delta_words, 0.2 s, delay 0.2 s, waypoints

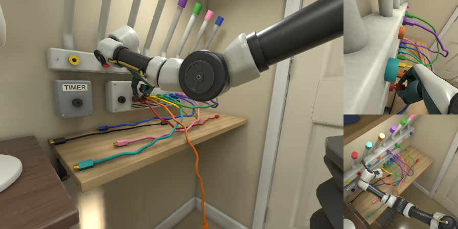R -131 71 661, -32 90 28, 82 13 55, 1, tips 9 38 123, 15 62 126, 7 45 63, -10 43 56, -22 42 51. Base. Camera 979, 1 20 98, 100 -3 0

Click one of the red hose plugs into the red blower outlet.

R left 10 up 3 away 3 tipaway 0 close 1t514536480i512452468m500500500r500500500l501500499 B500500500
